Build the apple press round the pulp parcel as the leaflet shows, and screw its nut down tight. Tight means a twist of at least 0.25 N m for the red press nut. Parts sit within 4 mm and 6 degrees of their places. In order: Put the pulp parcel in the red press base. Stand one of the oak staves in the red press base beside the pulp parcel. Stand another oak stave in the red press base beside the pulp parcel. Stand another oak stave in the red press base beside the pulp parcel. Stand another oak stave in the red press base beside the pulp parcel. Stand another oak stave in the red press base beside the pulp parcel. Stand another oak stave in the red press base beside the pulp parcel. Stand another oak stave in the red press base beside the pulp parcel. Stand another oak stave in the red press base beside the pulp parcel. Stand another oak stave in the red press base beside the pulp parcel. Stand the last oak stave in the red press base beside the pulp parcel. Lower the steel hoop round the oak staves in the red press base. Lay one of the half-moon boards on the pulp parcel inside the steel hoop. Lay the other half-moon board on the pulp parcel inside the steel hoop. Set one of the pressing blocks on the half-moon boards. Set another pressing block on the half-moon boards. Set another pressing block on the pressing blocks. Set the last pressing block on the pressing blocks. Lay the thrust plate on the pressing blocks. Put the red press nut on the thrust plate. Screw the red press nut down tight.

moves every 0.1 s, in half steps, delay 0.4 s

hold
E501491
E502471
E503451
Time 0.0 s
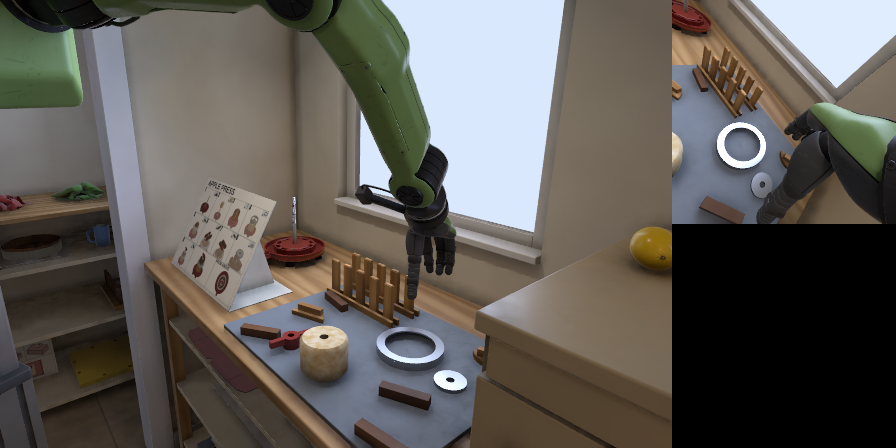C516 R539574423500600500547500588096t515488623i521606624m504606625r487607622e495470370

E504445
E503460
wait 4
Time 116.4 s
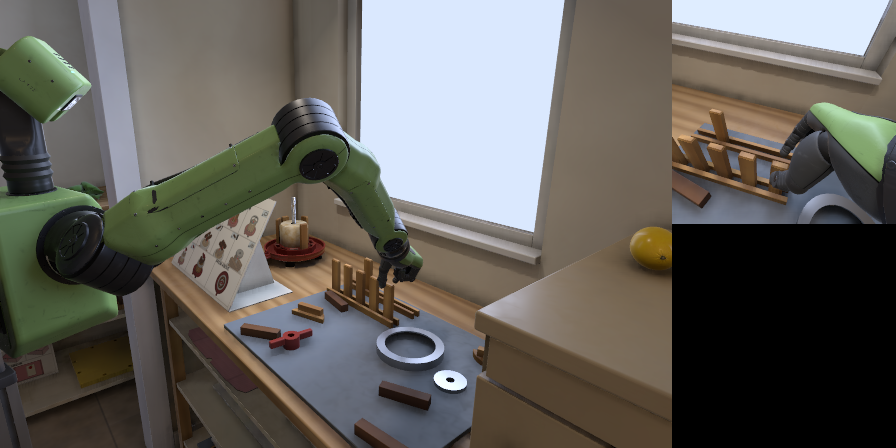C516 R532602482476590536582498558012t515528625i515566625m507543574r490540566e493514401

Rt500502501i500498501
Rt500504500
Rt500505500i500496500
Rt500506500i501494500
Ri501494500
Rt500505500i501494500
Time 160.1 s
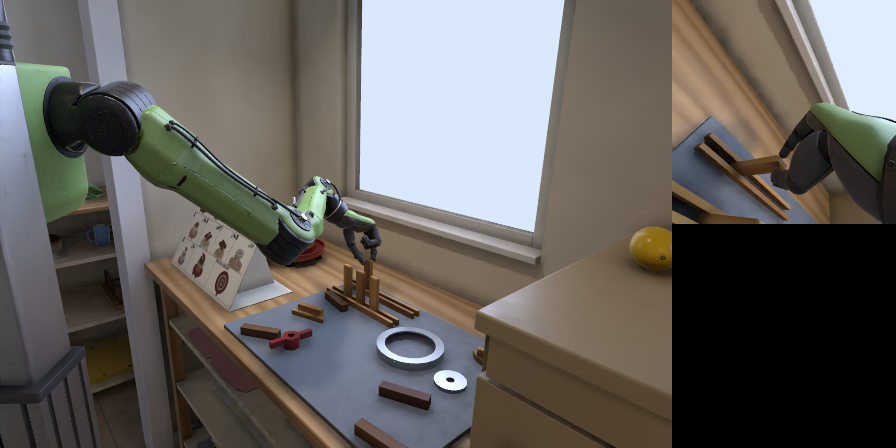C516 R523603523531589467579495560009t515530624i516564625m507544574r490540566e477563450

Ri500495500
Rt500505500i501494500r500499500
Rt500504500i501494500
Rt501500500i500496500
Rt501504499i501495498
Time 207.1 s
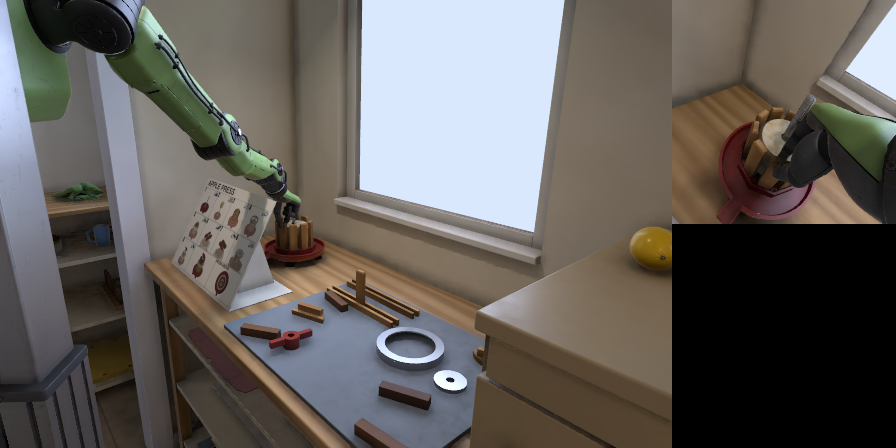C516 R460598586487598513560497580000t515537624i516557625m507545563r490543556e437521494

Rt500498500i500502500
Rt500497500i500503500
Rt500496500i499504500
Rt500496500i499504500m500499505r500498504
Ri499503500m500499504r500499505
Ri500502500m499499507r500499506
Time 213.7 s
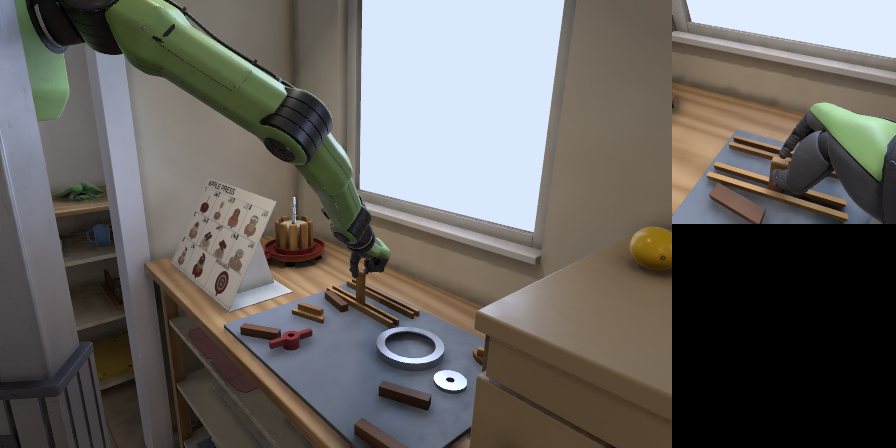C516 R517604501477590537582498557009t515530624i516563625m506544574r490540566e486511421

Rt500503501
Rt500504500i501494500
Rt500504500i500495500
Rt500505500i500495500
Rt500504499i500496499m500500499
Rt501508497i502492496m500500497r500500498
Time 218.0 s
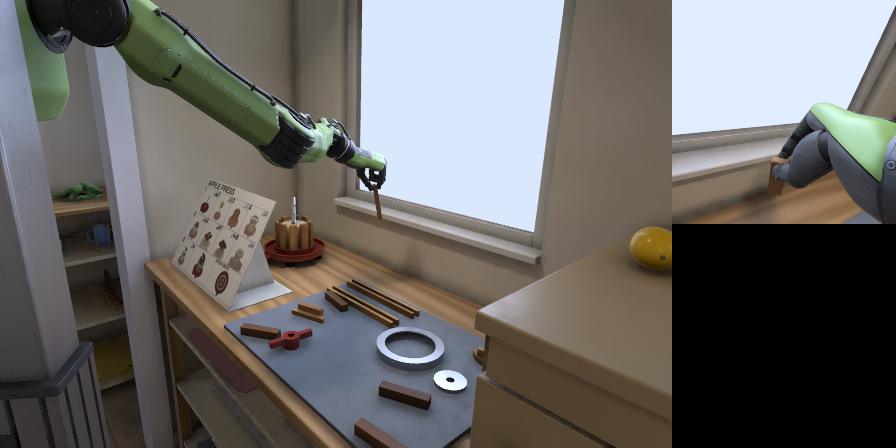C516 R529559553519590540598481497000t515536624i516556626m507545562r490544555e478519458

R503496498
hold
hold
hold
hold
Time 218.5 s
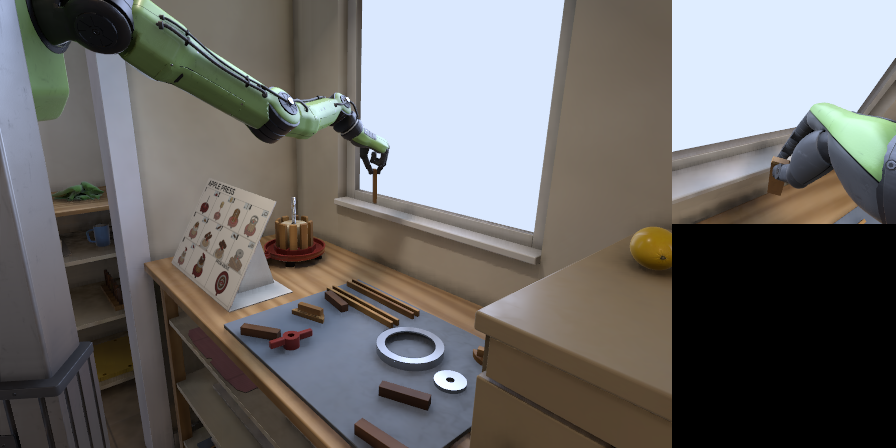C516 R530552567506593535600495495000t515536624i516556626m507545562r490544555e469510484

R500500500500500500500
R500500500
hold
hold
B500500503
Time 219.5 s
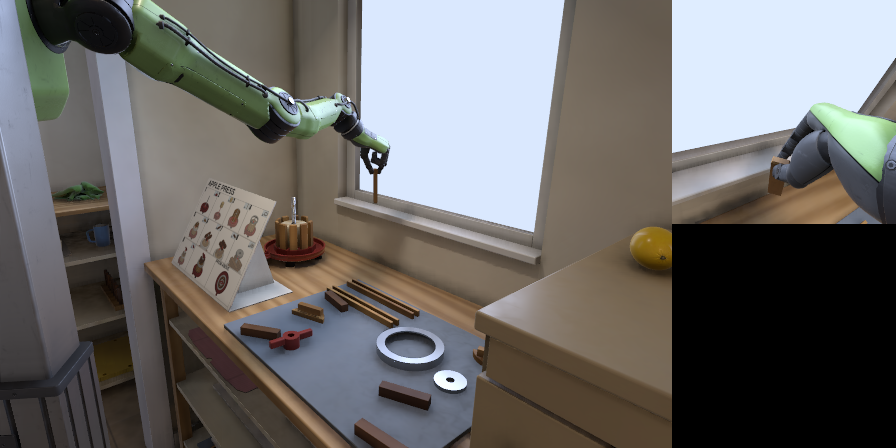C516 R530552568506593536600495495000t515536624i516556626m507545562r490544555e469510484

B500500561
B500500550
B500500534
R506500498 B500500515
R506500499
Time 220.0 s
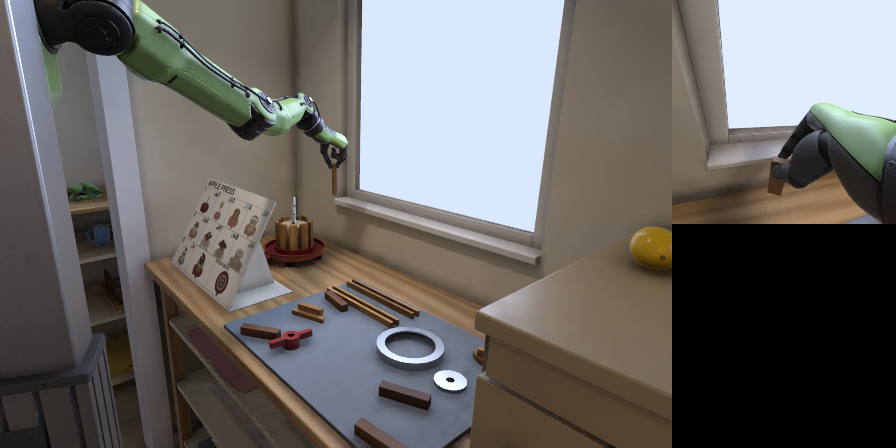C516 R496552596499593537599495515000t515536624i516556626m507545562r490544555e455510499

hold
hold
hold
hold
hold
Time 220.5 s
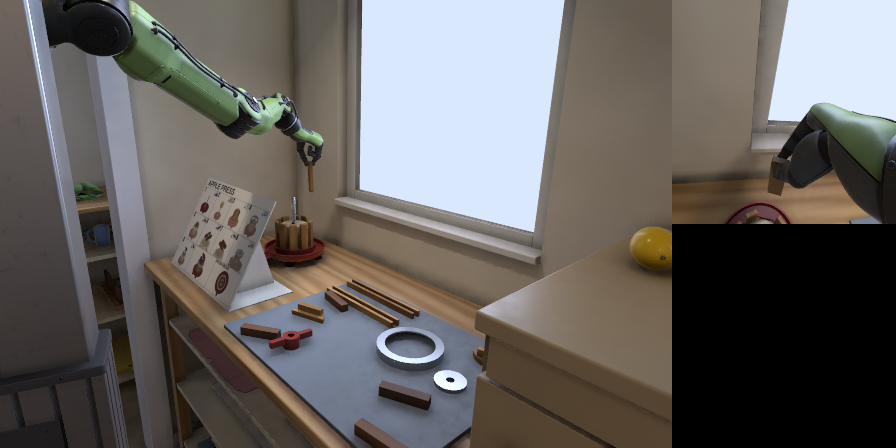C516 R481552605496593536597495523000t515536624i516556626m507545562r490544555e446510507

R500508500e500510500
R502524500e500524500
R500542500e500538500
R500552500e498544500
R498554500e498546500
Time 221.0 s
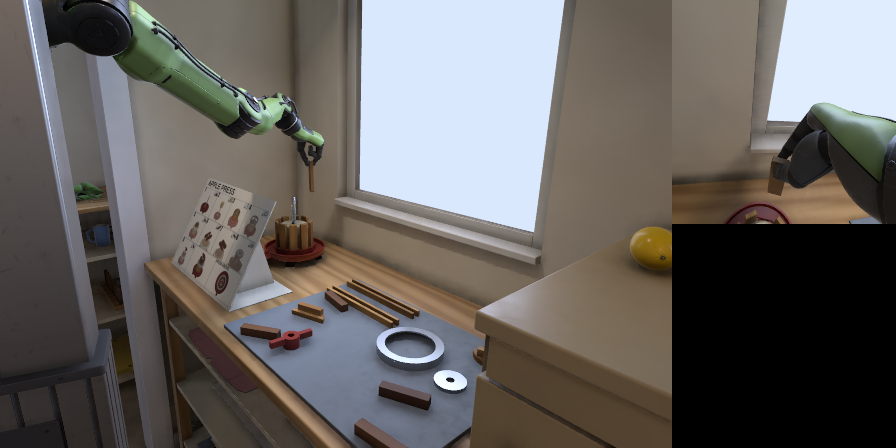C516 R482552605496593536597495523000t515536624i516556626m507545562r490544555e446510507

R500548500e500546500
R500544498e500546500
R500540498e502544500
R500532500e502542500
R500518500e502530501
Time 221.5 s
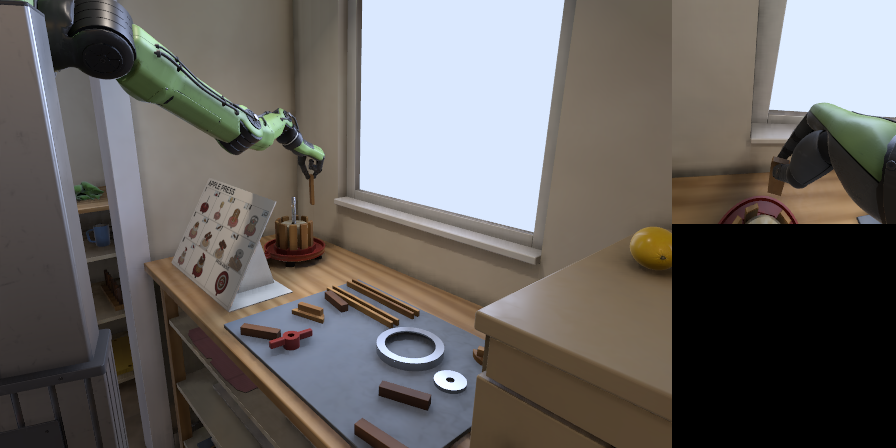C516 R482564605496593536597496523000t515536624i516556626m507545562r490544555e446519507

hold
hold
hold
hold
R497538497502498501500
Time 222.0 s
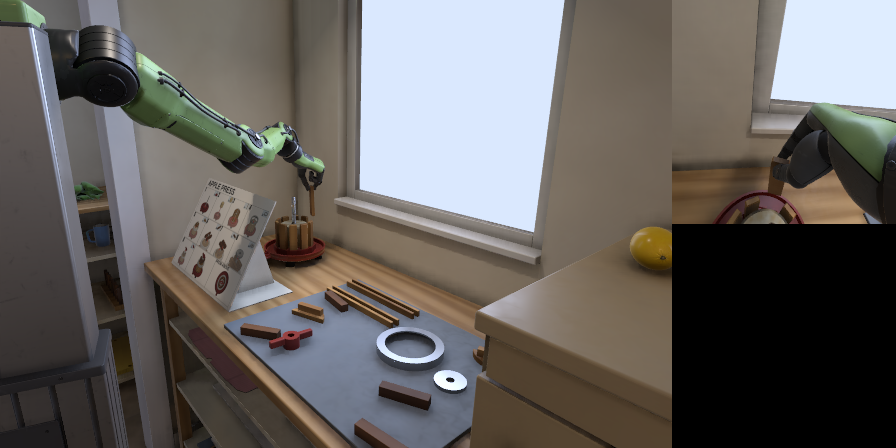C516 R482572605496593536597495523000t515536624i516556626m507545562r490544555e446530507

R495572495505498503500
R494584491505496503500t501510497
R496570493507496502500
R496556493505496503500
R496544493503498503500
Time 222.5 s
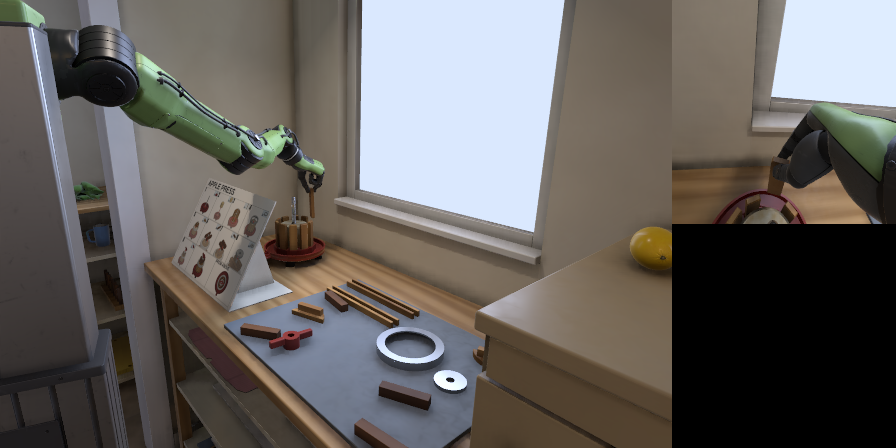C516 R482574604496593537597495523000t515536624i516556626m507545562r490544555e446530507

R499524496
hold
hold
hold
hold
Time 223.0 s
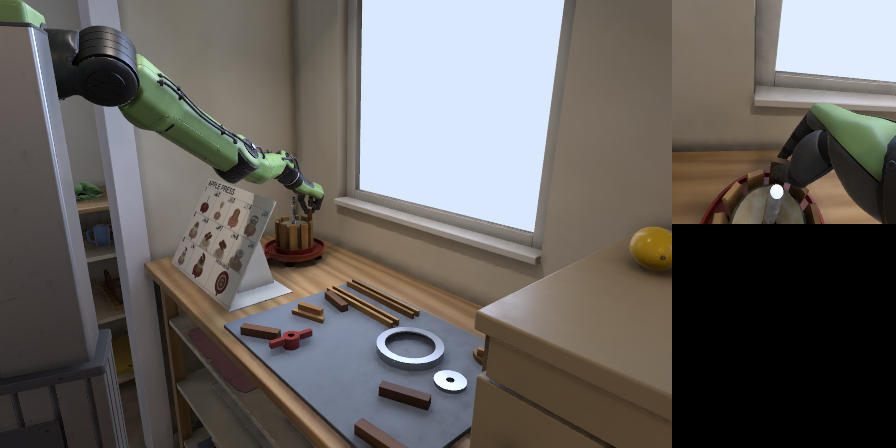C516 R480592602492591541597497526000t515536624i516556626m507545562r490544555e444535505

hold
R500498500
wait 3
R500506500
R500514500502498501500
R500520500
R501520498
R501518498500498502500
R500516498
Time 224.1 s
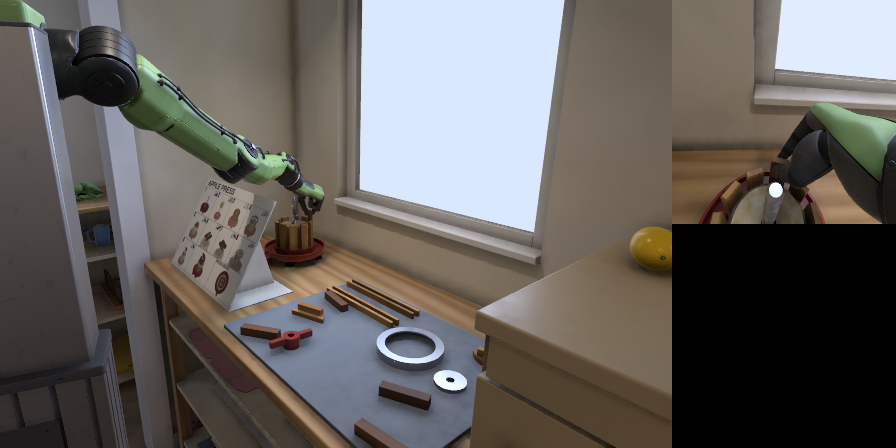C516 R481592602492591541597497526000t515536624i516556626m507545562r490544555e443535505

R500510498
hold
R500500500
hold
hold
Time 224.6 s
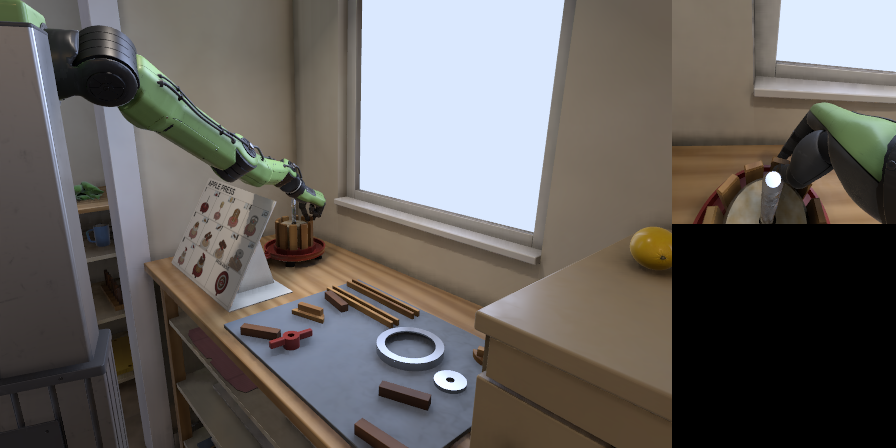C516 R481597602490590541596498527000t515536624i516556626m507545562r490544555e442534506

Rt501508498i502491497
Rt500503499i500497499
Rt500499500i500501500
Rt500498500i499502500
Rt500497500i499503500
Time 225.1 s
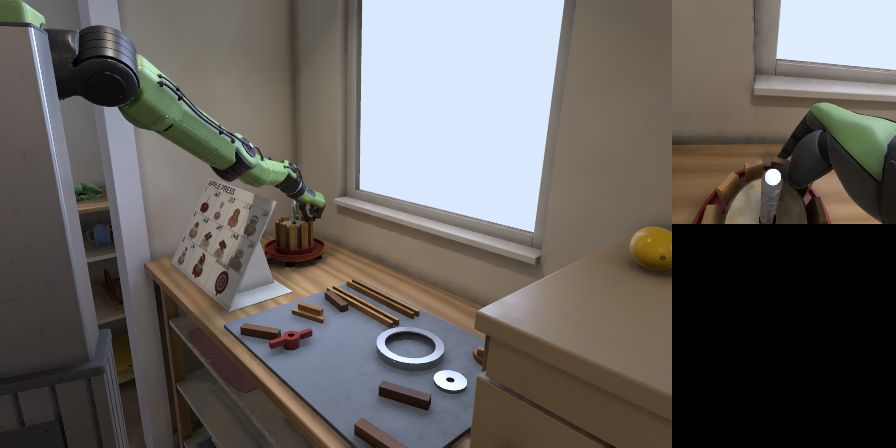C516 R481598602489590542596499528000t515536624i516556626m507545562r490544555e442534507

Rt500496500i499504500
Rt500494500i499506500m500499505r500498504
Rt500493500m500499504r500499505
Rm500499508r500499505
Rt500494501m500500505r500499506
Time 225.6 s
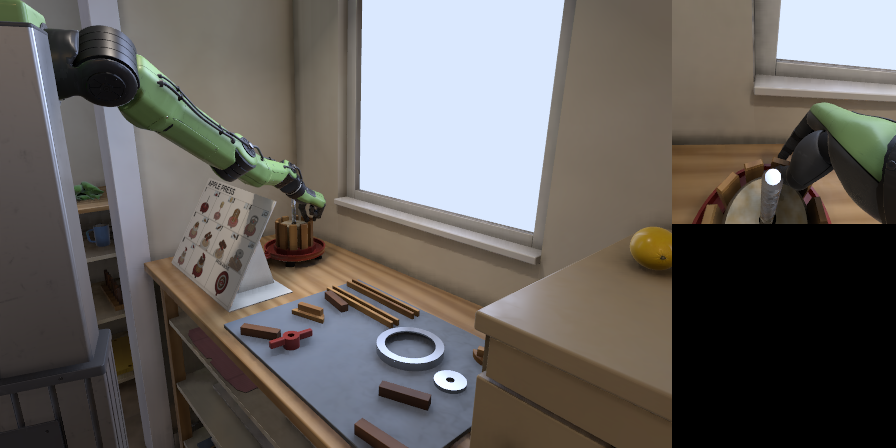C516 R481598602489590542596499528004t515533624i516559626m507545562r490544555e442534507

R498498500t499495501
R498490500500502500500m500500502r500498504
R500478500500504498500m499500502r500499502
R500460500497506497500t500503500
R500450500497506497500t500504500m500500502
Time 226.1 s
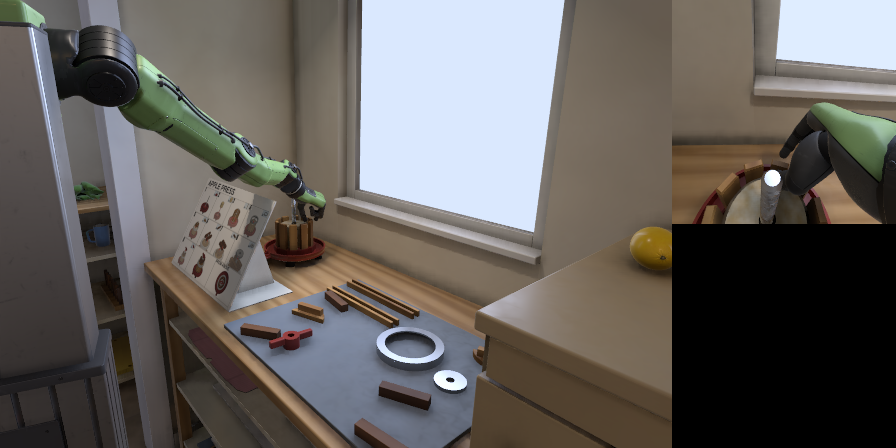C516 R481597602489590542596499528011t516528624i515564626m507544570r490541563e442534507

R498464500m500500502
R500486500
hold
R500500500
hold
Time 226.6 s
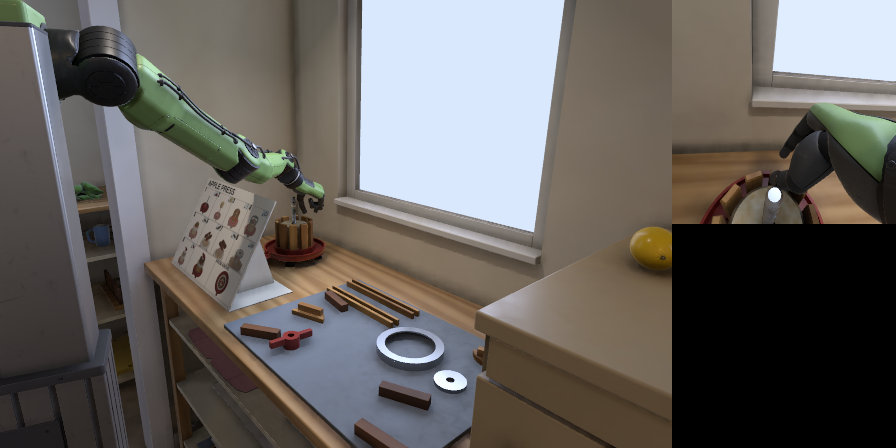C516 R481589602493591541597497524011t515528625i515564626m506544573r490540566e444535505

B500500499
B500500489
B500500472
R503500497 B500500454
R507500496500500500500 B500500444
B500500443
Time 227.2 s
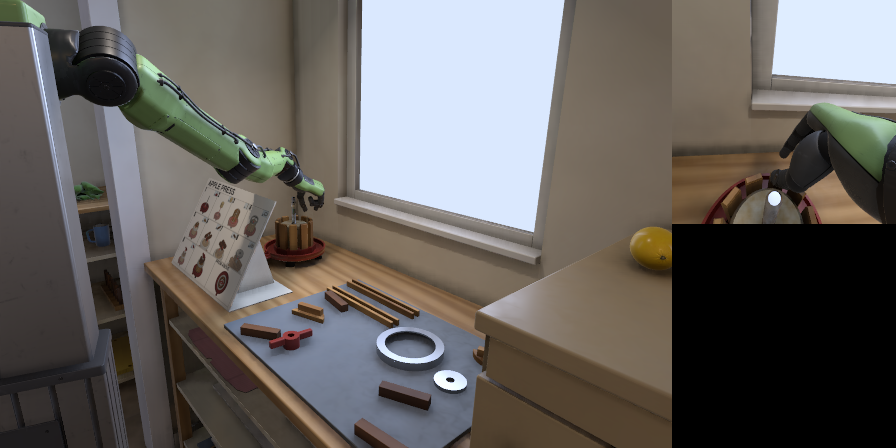C516 R481589602493591541597497523010t515529625i515564626m506544574r490540566e445535504

B500500451
B500500468
R495500503 B500500487
R493498503
hold
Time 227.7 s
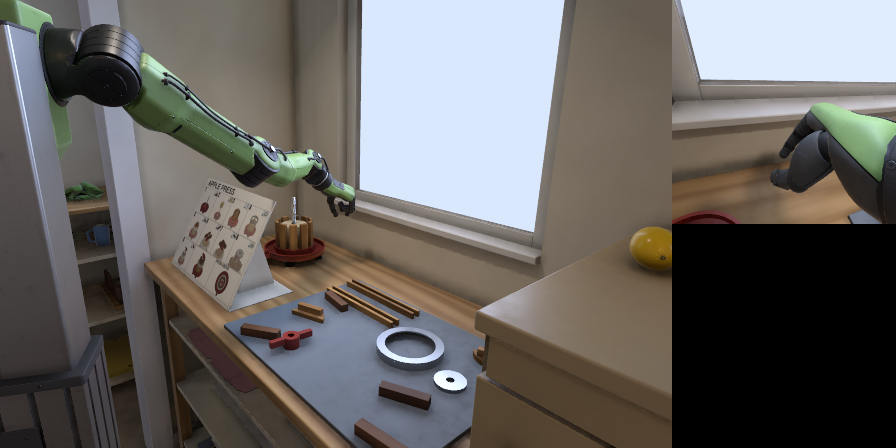C516 R510589583500591541600497508010t515529625i515564626m506544574r490540566e458535492

hold
hold
R526514467501494488500
R551526435500488478500t500491500i500509500
R562532412500484473500t500483500i500517500
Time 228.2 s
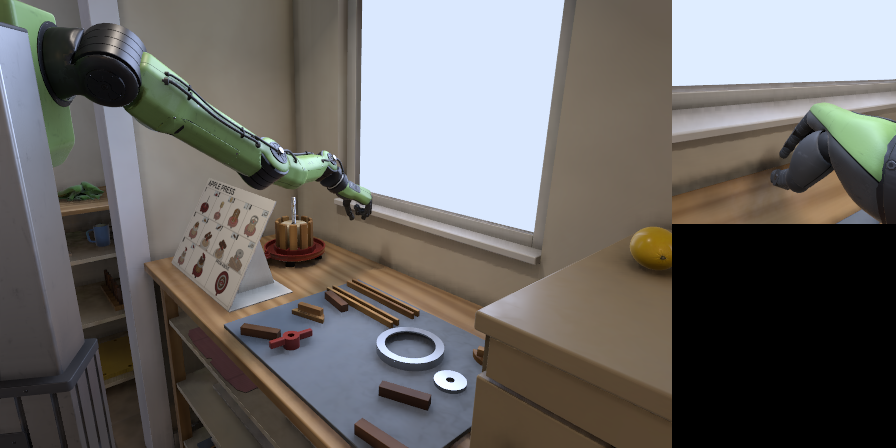C516 R518589576502591541600497503010t515529625i515564626m506544574r490540566e462535487

R558524409501482475500t500478500i500522500
R550522407498480477500
R545516405497478479500
R539518403494474483500
R536520400492470488500
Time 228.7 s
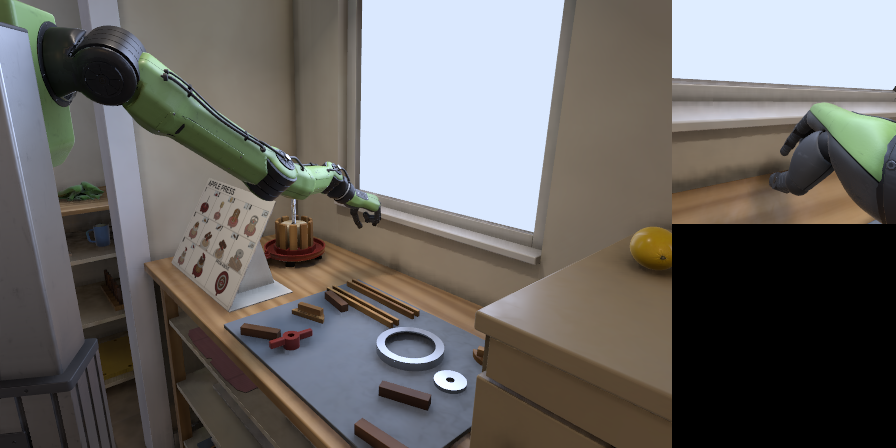C516 R527593565510590542598484509021t515522625i515572626m506544574r490540566e469539475

R530524401488466495500
R522528405487466500500
R519530406485466505500
R522530407484466508500
R522528405484466508500
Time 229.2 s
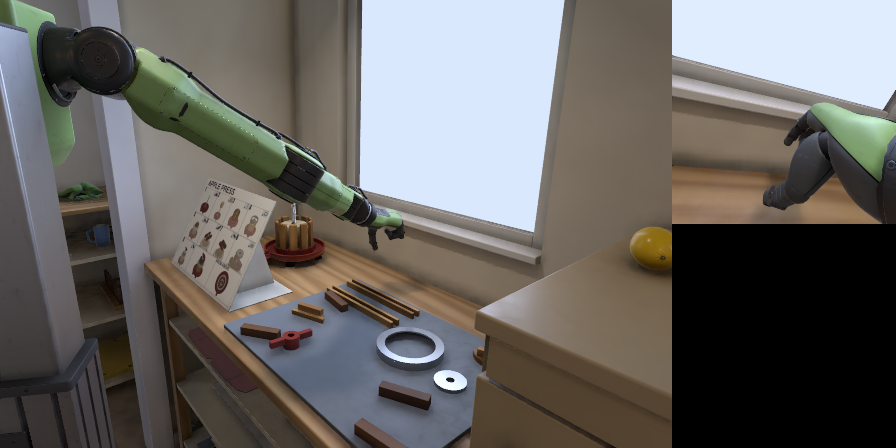C516 R539598540516590541590469531045t515506625i515588626m506544574r490540566e484533449

R523526400486466509500
R519520397488466508500
R513518394490466507500
R504516394492468506500
R495514394494470505500
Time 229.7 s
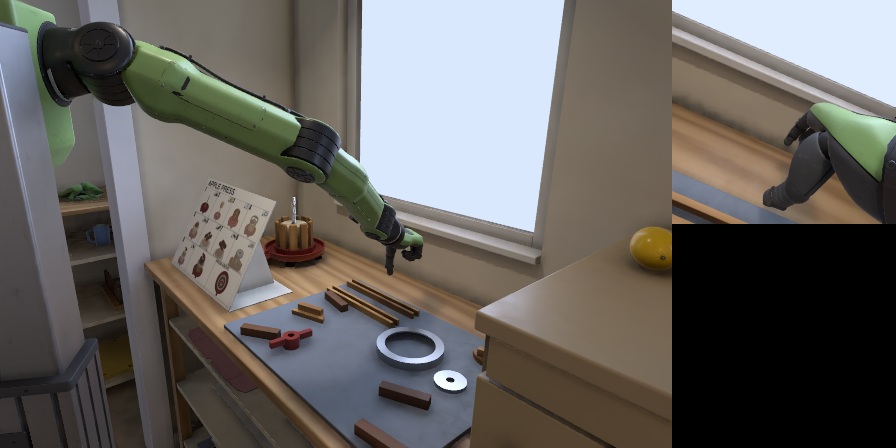C516 R545605515502595532576478561045t515506625i515588626m506544574r490540566e491522438

R489510394494472505500
R484508394492474506500
R480506394492476506500
R476502396490476507500
R474496397490478507500
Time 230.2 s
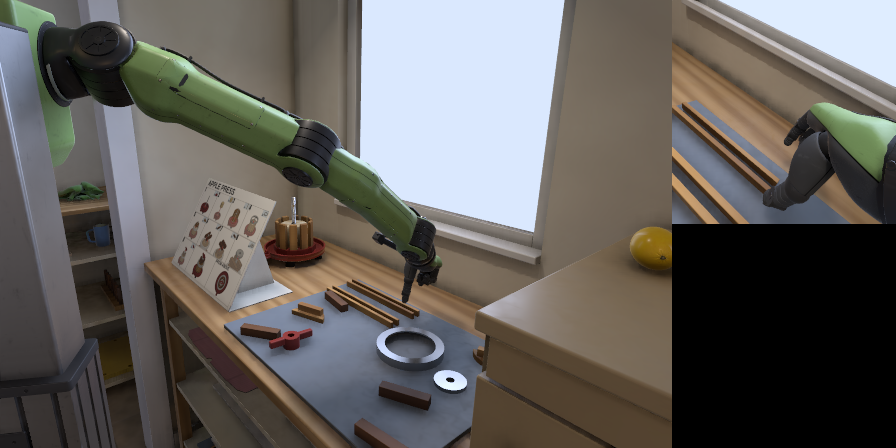C516 R548610488488597523556488582045t515506625i515588626m506544574r490540566e490523432

R475492403490480507500
R483494437494488505500
R491498478
hold
R499500503498500501500
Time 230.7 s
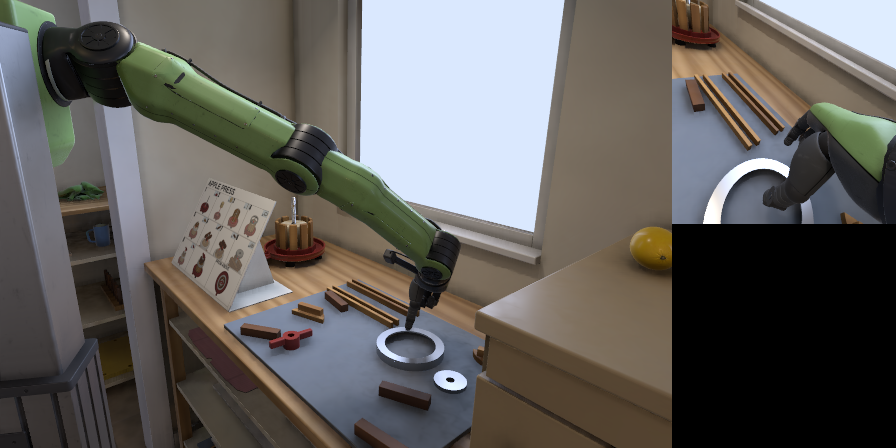C516 R543611460480597512537497593045t515506625i515588626m506544574r490540566e489524425

hold
hold
hold
hold
B500500495
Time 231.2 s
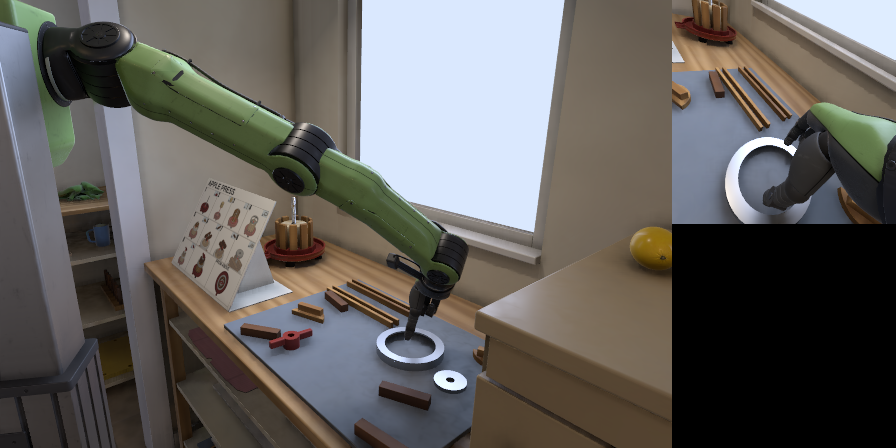C516 R541611452477597507532500595045t515506625i515588626m506544574r490540566e489523422

B500500483
B500500472
R500500496 B500500471
B500500483
R499500503
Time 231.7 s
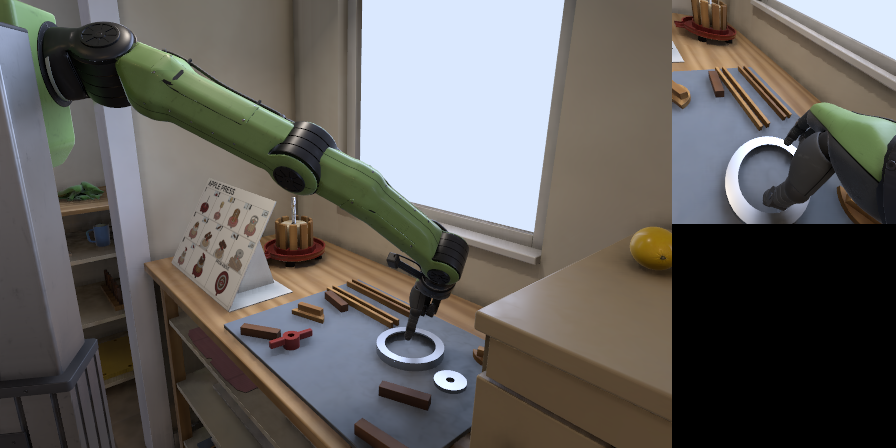C516 R541611451477597507533501594045t515506625i515588626m506544574r490540566e489523422

hold
hold
hold
hold
R493500543505508509500
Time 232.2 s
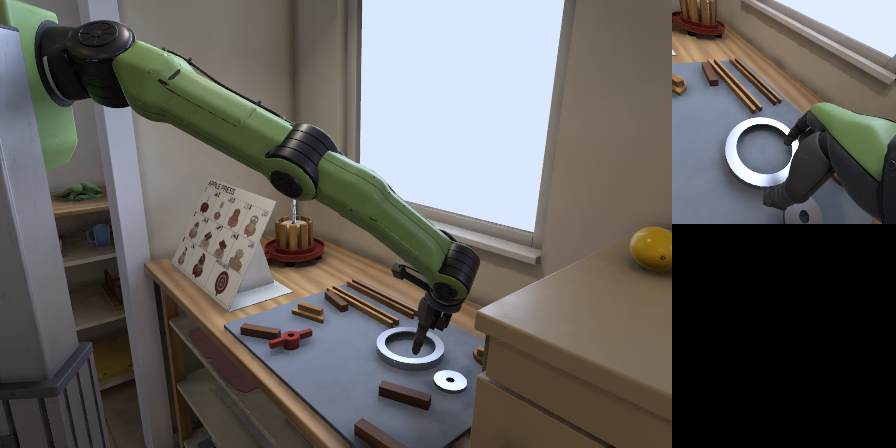C516 R543611439477597509539500592045t515506625i515588626m506544574r490540566e489523413

R485500582507514517500
R487500570505512513500
R494500526
hold
hold
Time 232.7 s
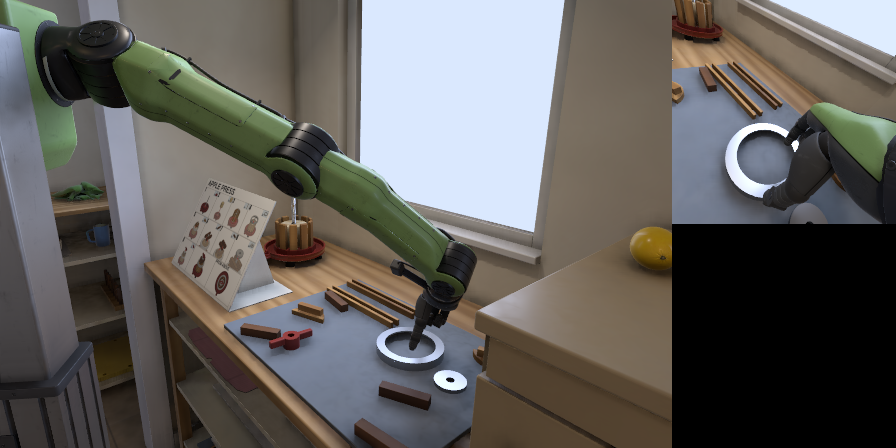C516 R542611446474596512542500591045t515506625i515588626m506544574r490540566e489523414

hold
hold
R499524503500514500500
R499546503500528500500
R498554501500532500500
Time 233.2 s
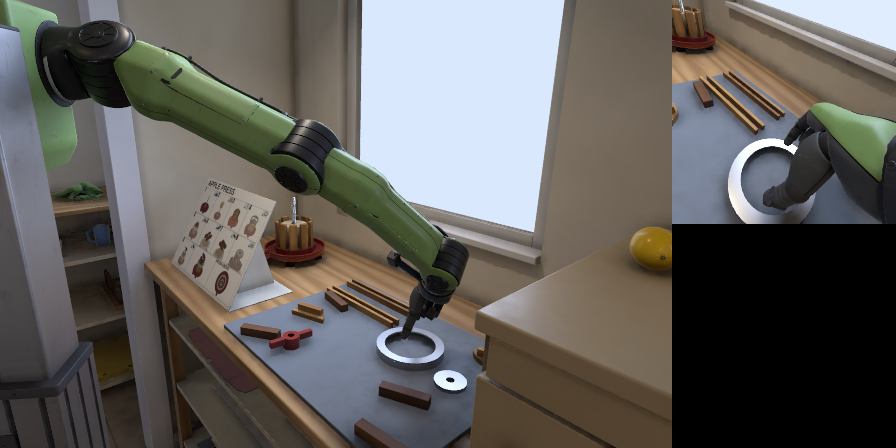C516 R540611452470594514545501589045t515506625i515588626m506544574r490540566e490522416

R500546500500528500500
R499536503500522500500
R500528500499518498500t500494500i500506500
R500518500t500486499i500514499
Ri500513499
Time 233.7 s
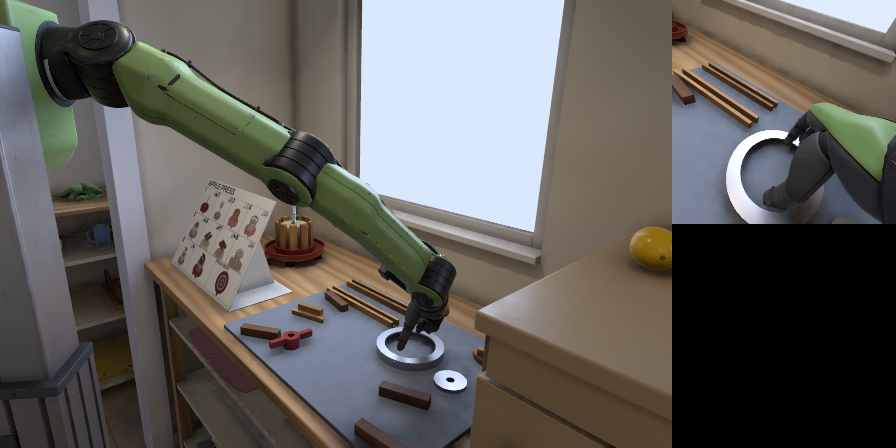C516 R540619452473594519560501580045t515506625i515588626m506544574r490540566e488526415

Rt500486498i500511498
Rt500485497i500512497
R500500500t500483496i500513496
Rt500482495i500516496
Rt500480494i500518495
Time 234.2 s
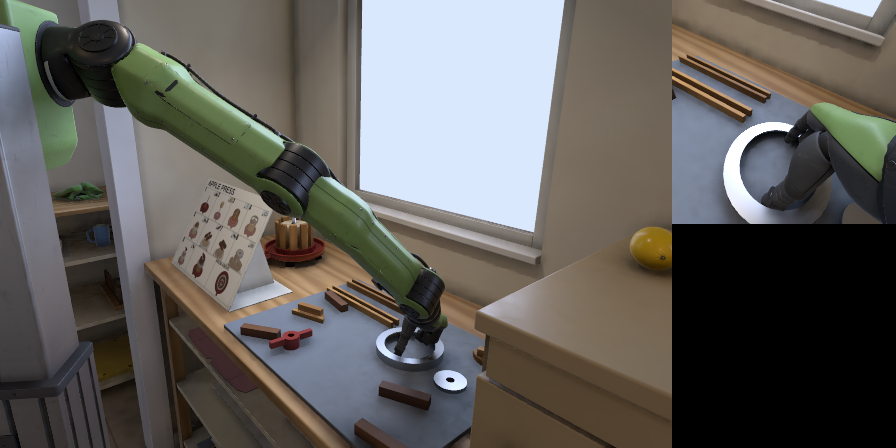C516 R540624452476595521568501573052t515502626i515593627m506544574r490540566e486530415

Ri500520494
Ri500521493
Rt501480494i501521492
Ri501522492
Rt501479494i501523491
Rt502478494i501524490
Ri500525490
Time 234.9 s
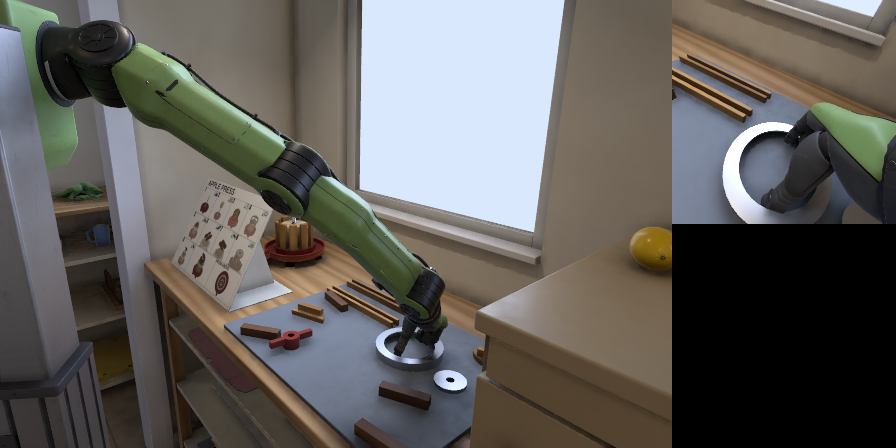C516 R540624452476595521568501573052t515502625i515593627m506544574r490540566e486530414

Rt503477495i501527489
Rt501477494i500528488
Rt502477494i500529487
Rt501477493i500530486
Rt502476494i500531486
Rt503475494i501532485
Rt502474493i501532484
Rt501473493i501532484
Rt500472492i501533483
